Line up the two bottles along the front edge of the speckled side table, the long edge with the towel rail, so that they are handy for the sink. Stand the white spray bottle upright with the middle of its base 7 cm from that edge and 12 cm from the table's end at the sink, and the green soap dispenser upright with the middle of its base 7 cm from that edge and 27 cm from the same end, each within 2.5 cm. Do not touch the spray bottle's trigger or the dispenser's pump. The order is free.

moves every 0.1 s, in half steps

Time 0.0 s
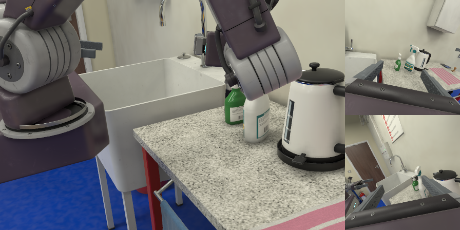C522 R526537420503511599599514496110e494476366 L443556526598517501502497400110e379481519

hold
L508502501500500502500
L520508502500502504500
L543516504501502508500
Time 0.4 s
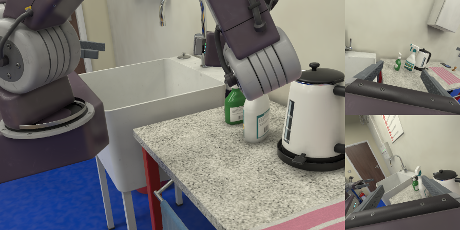C522 R526537420503511599599514496110e494476366 L445557526598519500501497400110e381481520

L565526506501504512500
L581532505499504514500
L587536504499504516500
L589536504500502518500
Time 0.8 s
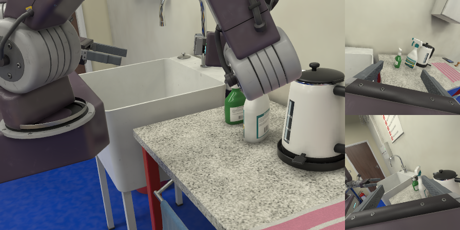C522 R526537420503511599599514496110e494476366 L463564527596529497498497400110e395481526

L587536502500500518500
L584534500500498518500
L584534498500496518500
L582532496500494518500
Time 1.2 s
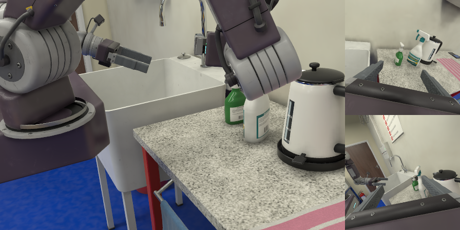C522 R526537420503511599599514496110e494476366 L481572527591541497499496400110e416480527

L582532494500494518500
L582534494500492518500
L582534492500492518495
L581534488500490520500
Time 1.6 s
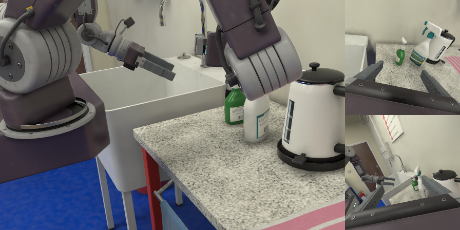C522 R526537420503511599599514496110e494476366 L499579526585553501504496400108e435480521

L583534488500488520491
L585538490500484520500
L590542492498482522495
L586546494498484520500
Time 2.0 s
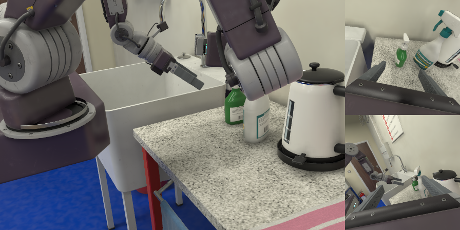C522 R526537420503511599599514496110e494476366 L517588524575565508515496401096e451482509

L576546499500486518500
L556538503499488514500
L536526503499490508500
L518514504500494504500
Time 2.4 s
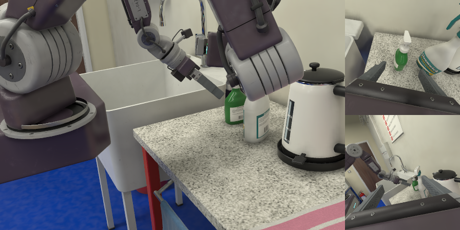C522 R527537419503511599599514496110e494476366 L528596524569572513522496403096e461487504

hold
hold
L498498500
hold
L502502500
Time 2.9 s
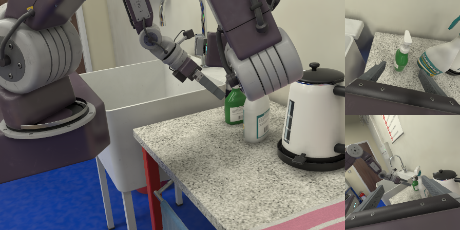C522 R526537419503511599599514496110e494476366 L529596524568572514523497403096e461488503

L514510505500498504500
L529524507501494506500
R498498500 L543542510501494508500
L553554513501494508500
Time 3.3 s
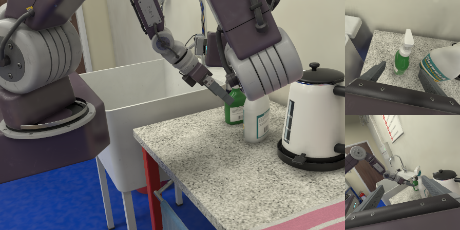C522 R527537419503511599599514496110e494476366 L536603526564575516526498403096e466494502

L554558515501494508500
L546554516
L536544515
L525534514502498500500
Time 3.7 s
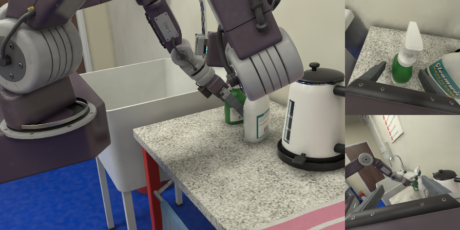C522 R527537419503511599599514496110e493476366 L546614529561577517528499404096e472507502

L517524510
L513514507
L504506504
hold
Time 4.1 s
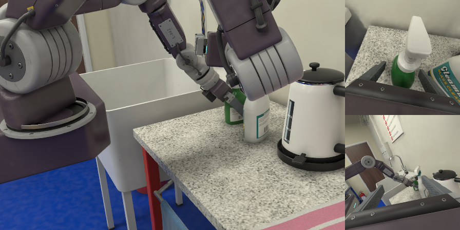C522 R527537419503511599599514496110e493476366 L548617530561577518529500404096e473512502

hold
L498498500500500500460
L498498500500500500460
L498500500500500500460
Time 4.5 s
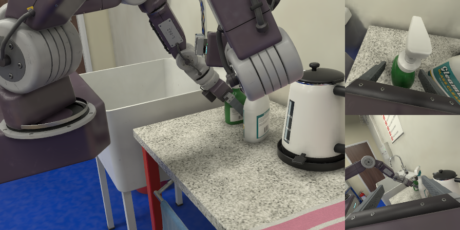C522 R526537419503511599599514496110e493476366 L548617530561577518529500404081e473512502

hold
L498498500500500500460
L498498500500500498460
L498498500500500498460
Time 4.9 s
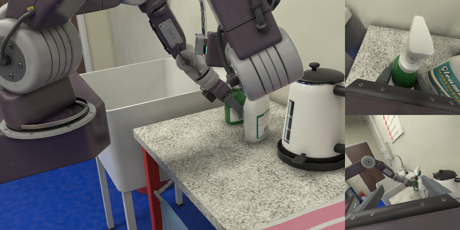C522 R527537419503511599599514496110e493476366 L548617530562577518529500404050e473513502

L498498500500500500490
L498498500500500500490
L498498500500500500490
hold
hold
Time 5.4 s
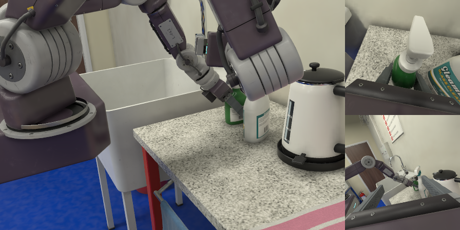C522 R527537419503511599599514496110e493476366 L548617530561577518529500404050e473513502

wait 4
L498496500
L496496500
hold
hold
L498494500
L498488500
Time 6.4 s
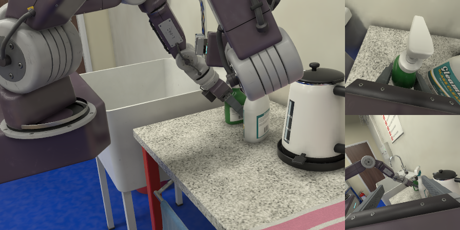C522 R527537419503511599599514496110e493476366 L548617530561577518529500404050e473512502

L496478498
L491468495500502500500
L487460487500504500500
L471464471500510500500
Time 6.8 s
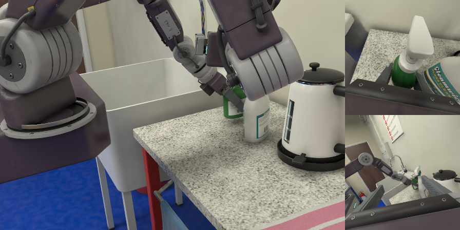C522 R527537420503511599599514496110e493476366 L547610529562577517527500404050e472507502

L458472454500518500500
L444484433500524500500
L436494416498528500500
L435500406498528500500
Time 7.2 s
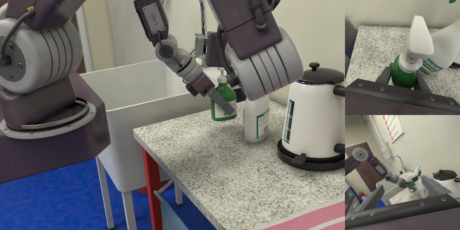C522 R526537419503511599599514496110e494476366 L535608514564577507510501401050e469497500

L435500404498528500500
L433500404498528500500
L431500406498528500500
L429500408498528500500
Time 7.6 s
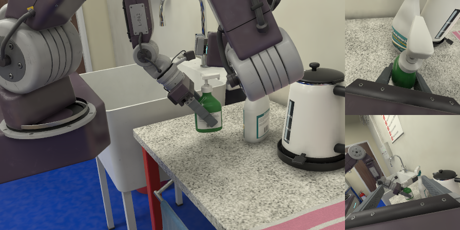C522 R527537419503511599599514496110e494476366 L521608495564577495491500400050e468493495

L429504410498528500500
L437512422498524500500
L446518435500520500500
L460518454500514500500
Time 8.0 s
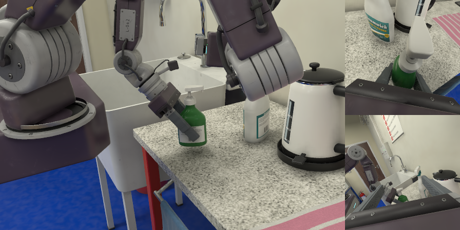C522 R527537419503511599599514496110e494476366 L509611479562577485476501403050e470494491

L473512470498510500500
L485506485
hold
hold
hold
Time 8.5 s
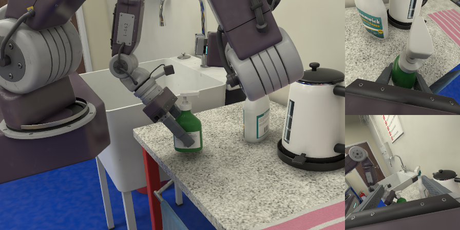C522 R527537419503511599599514496110e494476366 L507612477562577482473500404050e472497491

L498508500
L498516500
L496518500
L496514502
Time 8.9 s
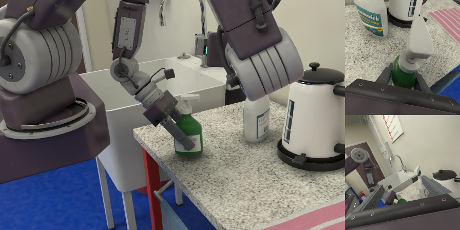C522 R527537419503511599599514496110e494476366 L507615476562577482473500404050e473500491

L496510502
L498506500500500500540
L498502500500500500540
L498498500500500500540
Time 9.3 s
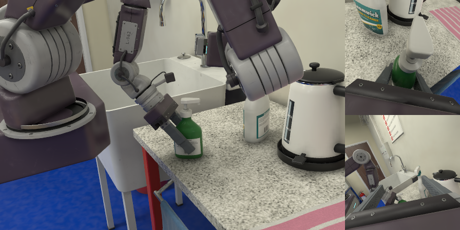C522 R527537419503511599599514496110e494476366 L507617476562577482473500404062e474502491

L498498500500500500532
hold
hold
hold
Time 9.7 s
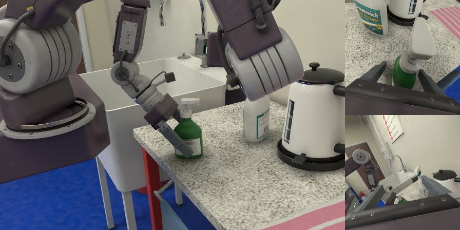C522 R527537419503511599599514496110e494476366 L507617476561577482473500404094e474502491

hold
R499504512498502498500 L490490503
R504512526494504497500 L480478506
R508522547489506495500 L467464509498502504500
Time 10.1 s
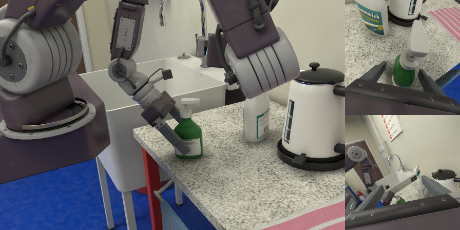C522 R528539423505513599599512494110e494476367 L505614477561577482473500404094e473500492

R514532567483510494500 L457452514497506508500
R516542583479514494500 L450446519493510509500
R518546589477516494500 L444446527489514509500
R519548593478518496500 L444450541491512507500
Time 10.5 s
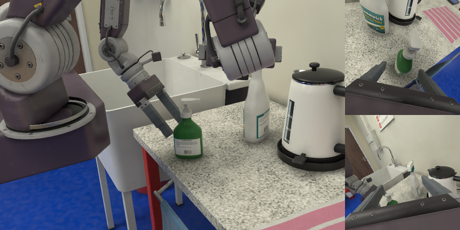C522 R532548440514526595598507483110e494473378 L495603482555579474466493406094e462487500

R519548593476518500500 L447452555494510505500
R516550589474518502500 L450452567
R516548587474518504500 L453452579500502500500
R514550583474520506500 L454454589504498498500
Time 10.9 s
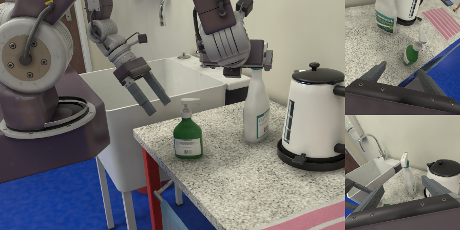C522 R536559460524543587595505471110e493472393 L485593496554579471463491407094e445477510

R516552581475522508500 L454458593506496497500
R517556579475524508500 L454458593506494497500
R519558577475524508500 L456458594506492499500
R518554567477520508500 L454456593506492499500
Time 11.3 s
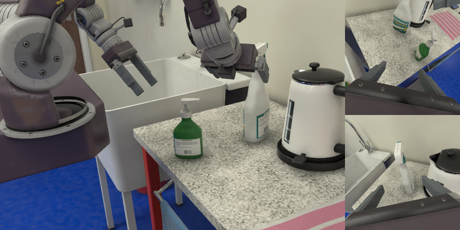C522 R540571476534559573589504455110e491474410 L476584516557579477468496406094e430471513

R517548555481518508500 L452456591508492499500
R514536539486514505500 L452454591508492501500
R508522523492508503500 L452454589506492501500
R505508510 L455458578504492502500
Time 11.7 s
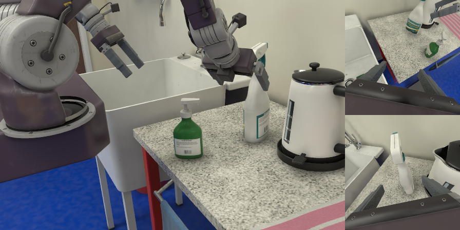C522 R543578484536567565586504448110e491479419 L466575535558580484473500404094e419468512

R502502500 L460464568504494502500
L470472549504496502500
L481482532504496502500
L491490513
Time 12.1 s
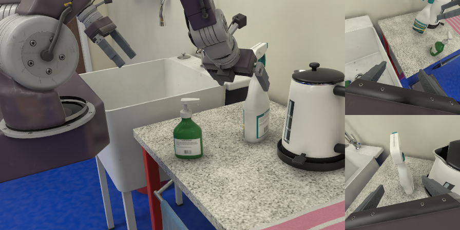C522 R543579484537566565585503448110e491479419 L460570544558581487476502403094e415467512

hold
L500498498
L500498498
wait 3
R498496496 L500498496
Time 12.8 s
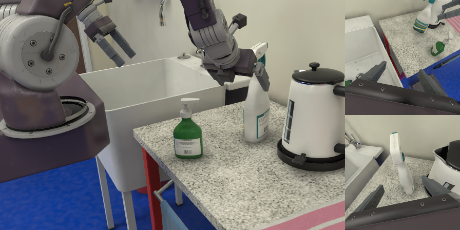C522 R543579484537566565585503448110e491479419 L460570545557581487476502403094e415467512

hold
R500496496 L500498496
hold
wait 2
R505510506496504502500
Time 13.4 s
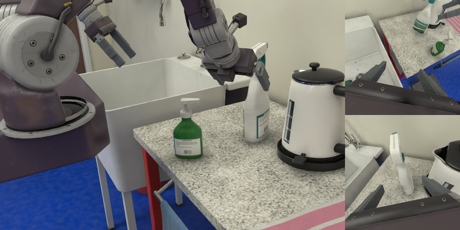C522 R543578484537566565585503448110e491479419 L461570544557581487476502403094e415467512

R512524517492508503500
R525542532488510503500
R534556543488510503500
R536560545492508503500
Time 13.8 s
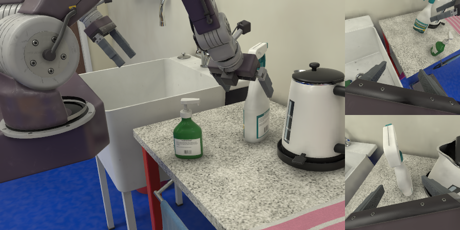C522 R548587491539572558582502443110e493487426 L461570544557581488476502403094e415467511

R532554541496506500500 L500498496
R527544532498502498500
R520536524
R516524517
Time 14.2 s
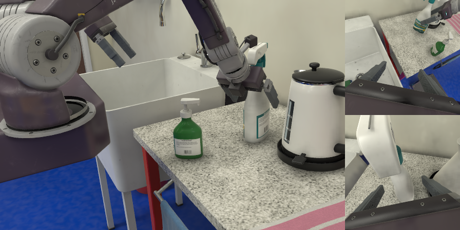C522 R553597498540574555581500441110e496499432 L461570544557581488476502403094e415467511

R511514511
R507506505
hold
hold
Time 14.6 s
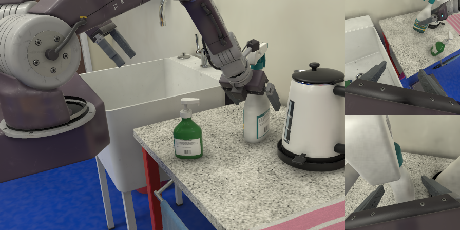C522 R555600500540573555581500441110e497502433 L461570544557581487476502403094e415467511

R498498496500502500460
R498498496500502500460
R500498498500500500460
R500498498502500500460
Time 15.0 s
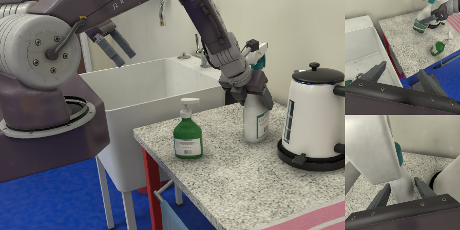C522 R555600500540573555580500441070e497502433 L461570544557581487476502403094e415467511

R500498498500500498460
R498498498500500500490
R498498496500500500490
R498498496500500500490
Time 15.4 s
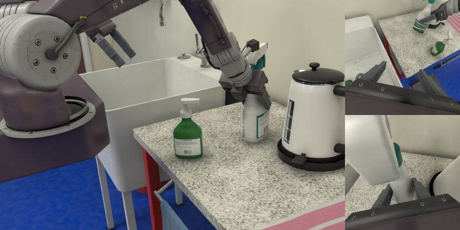C522 R555600500540573555580500441056e497502433 L461570544557581487476502403094e415467511

hold
hold
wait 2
R498490498
R498480498500498500500
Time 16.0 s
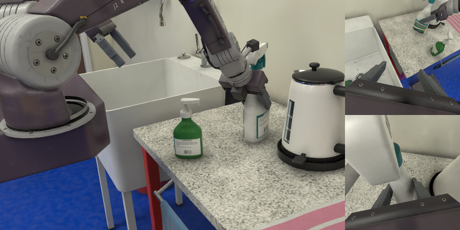C522 R555600500540573555580500441056e497502433 L461570544557581487476502403094e415467511

R490462501
R480450504502494498500
R459446510502488498500
R435454518502484500500
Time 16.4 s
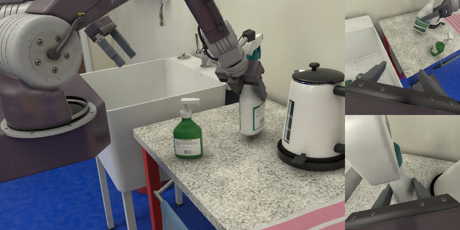C522 R551592501538574556583500444056e494495432 L461570544557581487476502403094e415467511

R414464526502480500500
R398476529502476500500
R390480528502474500500
R388482526502474500500
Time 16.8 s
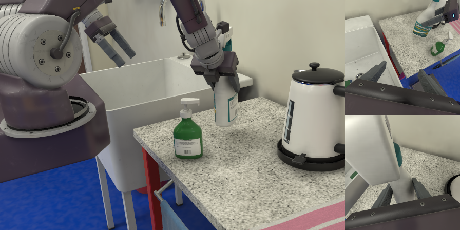C522 R531587507528574561591500458056e486488434 L461570544557581487476502403094e415467511

R386486523502476500500
R385492521502476500500
R385500517502474500500
R389510512502474500500
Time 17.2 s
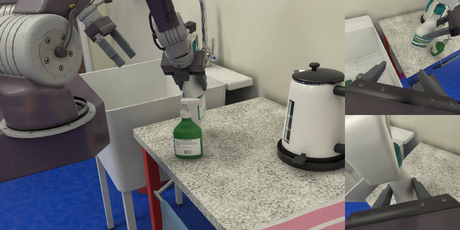C522 R511587512519574565596500472056e477484436 L461570544557581487476502403094e415467511

R400524507502478500500
R418532504500482500500
R442528501500486500500
R462518500502490502500
